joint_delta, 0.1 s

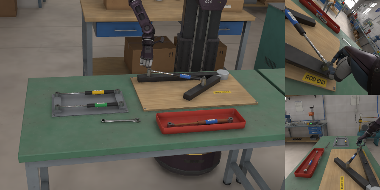R joints 75 78 -118 103 -154 27 -105, 431 -379 70, 0 0 -100, 100 -6 0, 4, tips 14 26 90, 15 50 92, 6 36 62, -8 34 55, -18 33 50. Torso joints 808. Base. Camera 2119 -576 843, -87 9 -48, 7 100 6

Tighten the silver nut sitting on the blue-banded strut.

R495499504501495508515499t501502498i500497497m500500500r500500500l501500499 B500500500
